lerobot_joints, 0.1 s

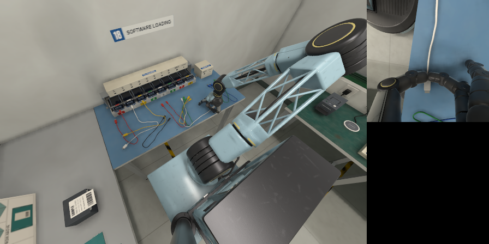R joints 96 52 55 129 -75 38 7, 392 -377 810, 8 1 -100, 99 12 8, 0, tips 0 -11 158, 30 96 175, 0 8 161, -30 98 175. Torso joints 493. Base. Camera -3 163 1630, 44 -31 -85, -57 -82 0
{"j1.pos": 96.3, "j2.pos": 52.2, "j3.pos": 54.7, "j4.pos": 129.1, "j5.pos": -74.7, "j6.pos": 37.6, "j7.pos": 6.8, "grip.pos": 0, "thumb_x.pos": 0.0, "thumb_y.pos": -11.0, "thumb_z.pos": 158.0, "index_x.pos": 30.3, "index_y.pos": 96.2, "index_z.pos": 175.3, "middle_x.pos": 0.0, "middle_y.pos": 8.2, "middle_z.pos": 160.5, "ring_x.pos": -30.3, "ring_y.pos": 98.0, "ring_z.pos": 174.7, "t1.pos": 493.4, "forward.pos": 0.0, "left.pos": 0.0, "turn_left.pos": 0.0}

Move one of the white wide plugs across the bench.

{"j1.pos": 96.0, "j2.pos": 52.2, "j3.pos": 54.6, "j4.pos": 129.0, "j5.pos": -74.6, "j6.pos": 37.8, "j7.pos": 7.0, "grip.pos": 5, "thumb_x.pos": 0.0, "thumb_y.pos": -20.0, "thumb_z.pos": 158.0, "index_x.pos": 30.3, "index_y.pos": 115.2, "index_z.pos": 163.9, "middle_x.pos": 0.0, "middle_y.pos": 17.2, "middle_z.pos": 159.5, "ring_x.pos": -30.3, "ring_y.pos": 115.3, "ring_z.pos": 164.4, "t1.pos": 493.3, "forward.pos": 0.0, "left.pos": 0.0, "turn_left.pos": 0.0}
